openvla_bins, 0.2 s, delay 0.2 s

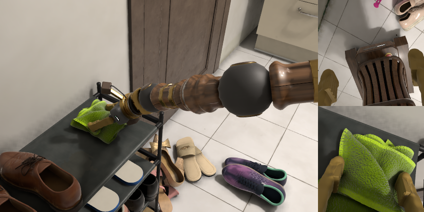R -162 32 945, -71 25 66, 45 -57 69, 75. L 103 354 427, -3 76 65, -20 -64 74, 100. Camera 1203, 4 -76 -65

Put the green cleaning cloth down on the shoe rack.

134 118 115 129 128 128 204 128 128 128 128 128 128 255
